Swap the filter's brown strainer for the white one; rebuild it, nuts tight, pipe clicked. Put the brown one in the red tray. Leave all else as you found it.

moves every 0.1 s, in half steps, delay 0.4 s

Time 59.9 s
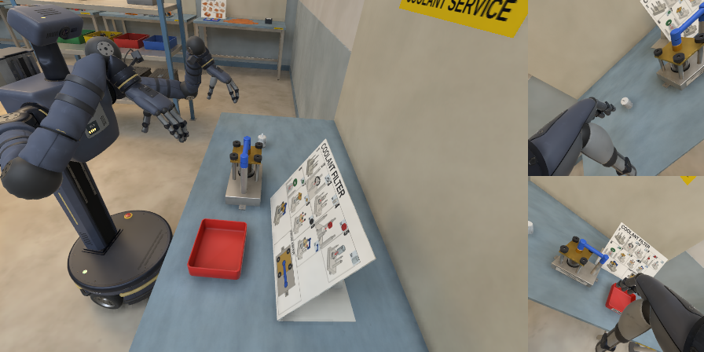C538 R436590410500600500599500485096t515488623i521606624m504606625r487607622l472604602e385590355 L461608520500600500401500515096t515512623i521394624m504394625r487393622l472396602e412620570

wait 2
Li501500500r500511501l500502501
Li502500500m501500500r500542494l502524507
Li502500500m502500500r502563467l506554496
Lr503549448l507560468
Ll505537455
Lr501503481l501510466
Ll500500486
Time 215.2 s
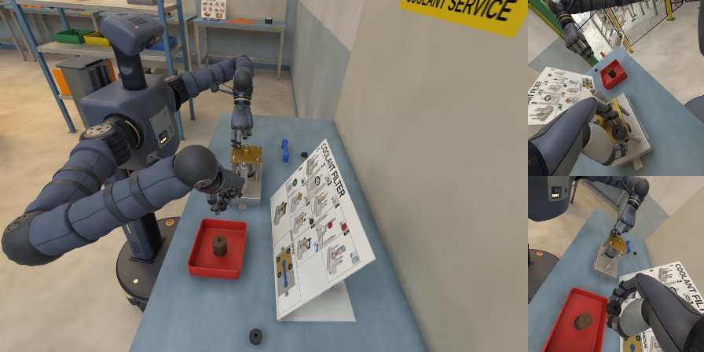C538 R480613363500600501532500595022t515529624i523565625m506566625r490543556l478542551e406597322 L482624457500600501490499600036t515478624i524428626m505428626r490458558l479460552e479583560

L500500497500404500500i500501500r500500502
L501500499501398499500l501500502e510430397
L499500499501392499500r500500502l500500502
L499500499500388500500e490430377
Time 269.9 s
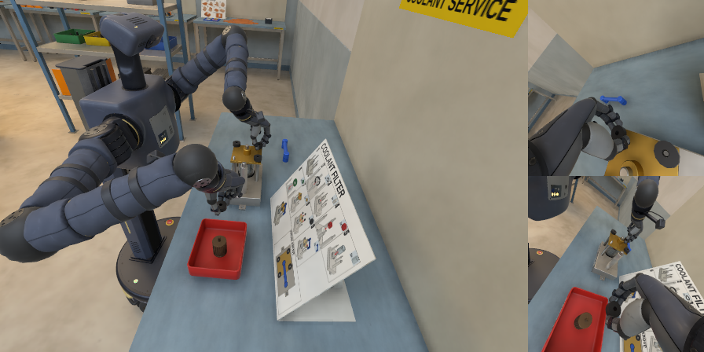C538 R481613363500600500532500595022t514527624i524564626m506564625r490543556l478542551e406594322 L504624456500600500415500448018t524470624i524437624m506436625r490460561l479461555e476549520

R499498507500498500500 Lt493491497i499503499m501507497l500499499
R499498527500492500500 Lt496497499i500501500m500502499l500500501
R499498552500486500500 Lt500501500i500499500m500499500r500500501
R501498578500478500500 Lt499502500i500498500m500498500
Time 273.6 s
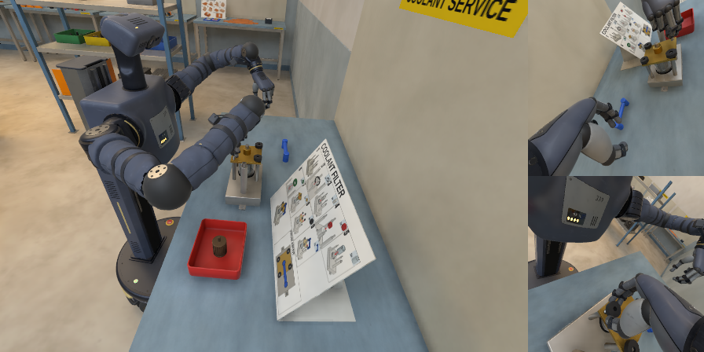C538 R482620436500600500458500591022t514527624i524564626m506564625r490543556l478542551e456588349 L504613520500600500435500576034t515477624i524429625m507429625r491460566l479461560e437591593

R499500499501600499500
R499500499501596499500e445446470
R501500499501590499500
R500500500500588500500
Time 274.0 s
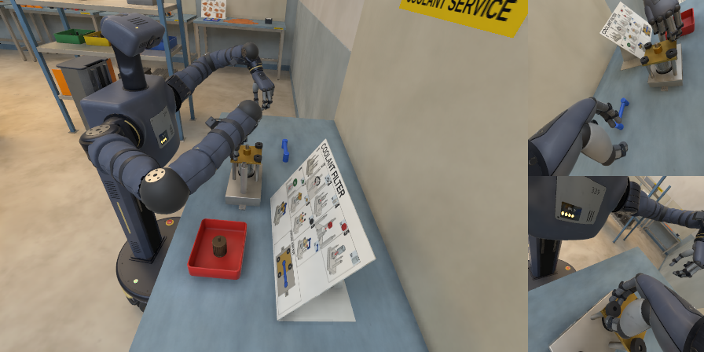C538 R482623436499600499481501598022t514527624i524564626m506564625r490543556l478542551e450586344 L504613520500600500435500576034t515477624i524429625m507429625r491460566l479461560e437591593

R500498500500580500500e484442513
R500498500501550499500 L500500500
hold
R500498500500504500500
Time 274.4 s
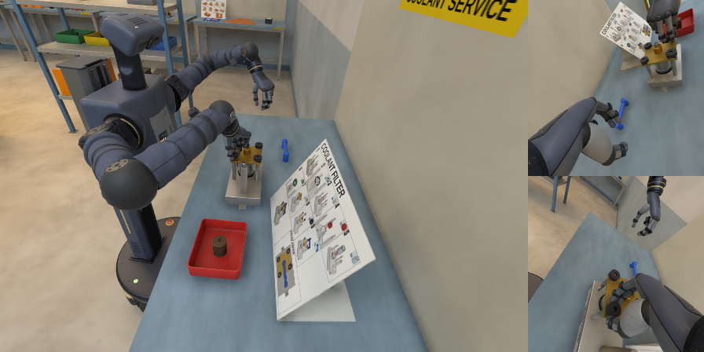C538 R481623436500600500542500591022t513527624i524564626m506564625r490543556l478542551e442578340 L504613520500600500435500576034t515478624i524429625m507429625r491460566l479461560e437591593

Rt504518495
hold
Rt503514497i499492498m500494498 L501502499500498500500
R499500499t500505499i500497499m500498499 L514516489500488500500
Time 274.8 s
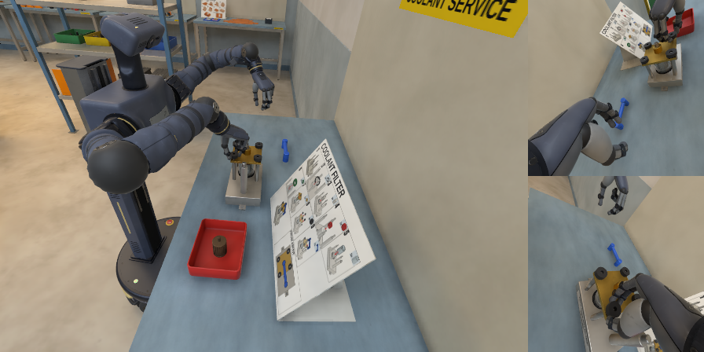C538 R481623436501600501573499568022t513527624i524564626m506565625r490543556l478542551e440570341 L504613520500600500435500576034t515478624i524429625m507429625r491460566l479461560e437591593

R500500494499498501500t499499500i500501500m500501500 L527530479500478500500
R506498477t499498500i500502500m500502500 L538540473500470500500
R510498459500500500500t499496500i499503500m500503500 L544546467500466500500
R500498446500502500500t500495500i499501499m500504500 L545548463501464499500e541474479
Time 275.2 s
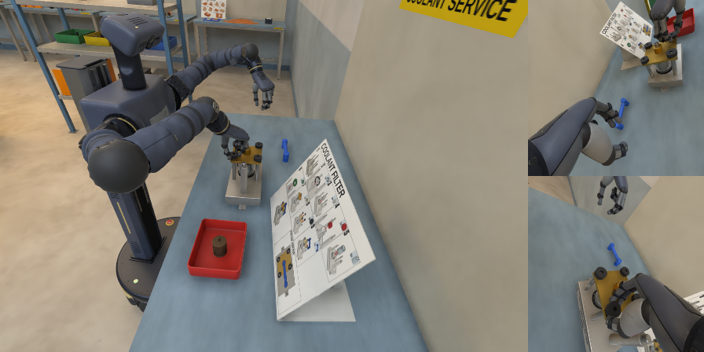C538 R482623436500600500573499568022t514527624i524564626m506564625r490543556l478542551e440570342 L504613520500600500434500575034t515477624i524429625m507429625r491460566l479461560e437591593

R483500446t501495500i498501499m500506500r500498504l500498504 L545546463501464499500e544466473
R463502466i498498498l500499503 L544546465500464497500e549472467
R449500492t501498500i499496498r500498507l501498506 L544546467499464499500
R446500520r500500504l500500503 L545548469500464500500
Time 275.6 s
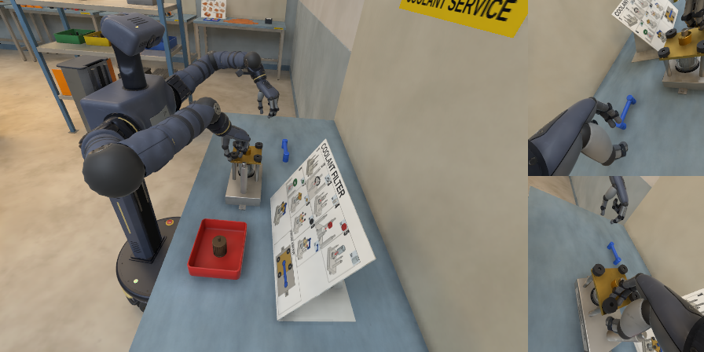C538 R483623432500600500573500569030t513525625i525573627m506567625r490543556l478542551e438572339 L512621515499600500420500560034t515478624i524429625m507429625r491460566l479461560e443588591

R452500542t501500500r500500504l500500503 L547548470501464499500
R476502552i502502501m500501500l500500502e535466533 L545548469500464497500
R497506554i501501501r500500502e545466540 L544546470499466499500
R523506542m501510503 L535538479500472500500
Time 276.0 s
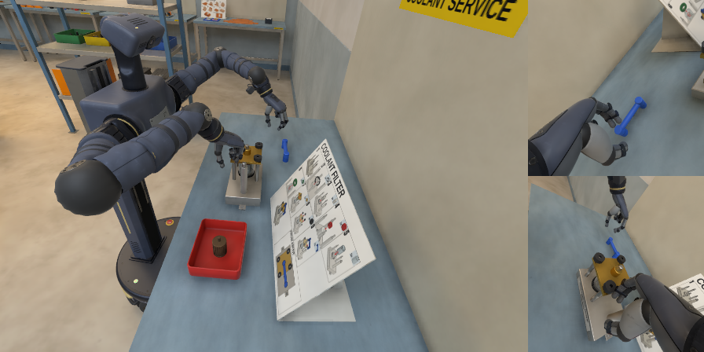C538 R477623425500600500574499568038t514520625i521573625m506573625r490541561l478540555e429575333 L522632507500600500407500537034t515478624i524429625m507429625r491460566l479461560e454582584

R544506527m501512503r500499501l501500501 L527526484500482500500
R554506503m500514504r500499501 L514514492500490500500
R554504480m499510502 L507504496
R535502465m499501500l500499501
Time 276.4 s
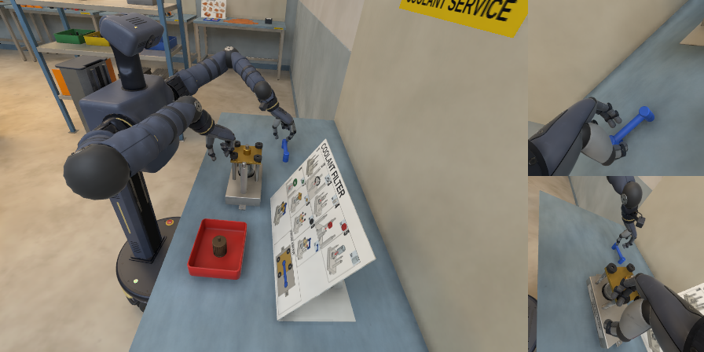C538 R471622434501600500573499568034t515520625i524573625m506565623r490541565l478540558e435569339 L531642500500600500401500511034t515478624i524429625m507429625r491460566l479461560e467579573

R518500456m500498499
R500500455m500496499
R484500456
R465500470m500498500e459506476
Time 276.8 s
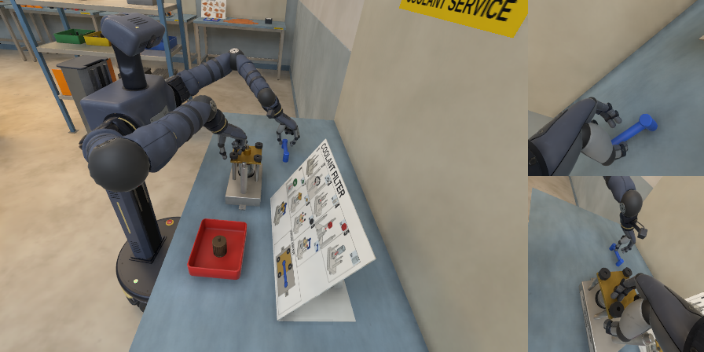C538 R481623436500600500573500568040t515520625i524573625m507577626r490540566l479540559e440570341 L535646498500600500400500502034t515478624i524429625m507429625r491460566l479461560e471579568

R449500492i500494499
R445500521i501494499
R451500544i502498500
R475500554
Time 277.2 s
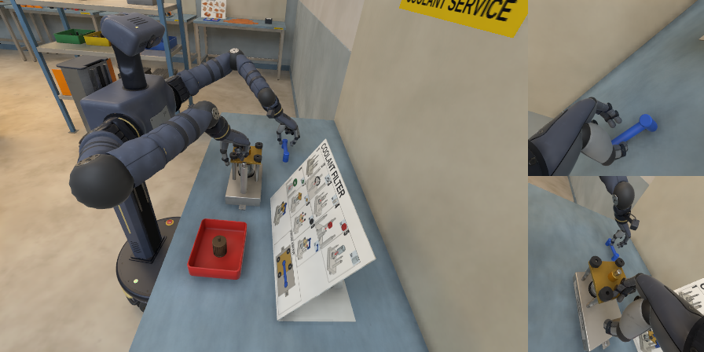C538 R482623427500600500573500568041t515520624i524578626m506574625r490540566l479539560e433575335 L535645498500600500400500502034t515478624i524429625m507429625r491460566l479461560e472579568

R496504555i500502501
R523506545m501509503 L501502501
R542506528m501512503e535488530
R554504503m500514504
